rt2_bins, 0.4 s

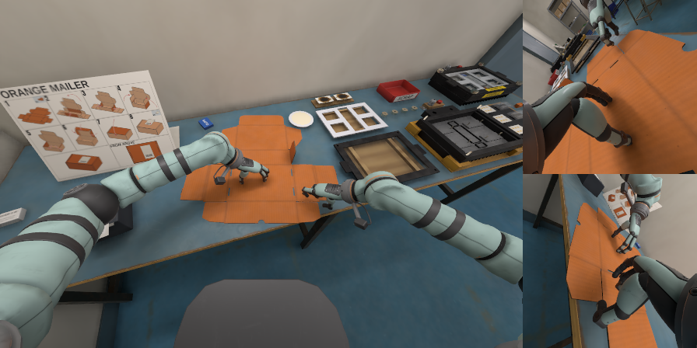R 414 -172 21, 7 12 -99, 50 86 14, 31, tips 13 9 91, 13 70 91, 5 37 63. L 499 28 14, 1 -1 -100, -18 98 -1, 67, tips 13 1 105, 18 -78 106, 4 -79 105. Base. Head 0 46. Camera 157 -1 554, 56 0 -83, 0 -100 0

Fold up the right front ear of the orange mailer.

0 128 128 127 128 128 128 156 128 128 128 128 128 128 128 128 128 128 128 128 128 128 128 39 128 129 129 128 128 128 128 128 128 128 128 128 128 128
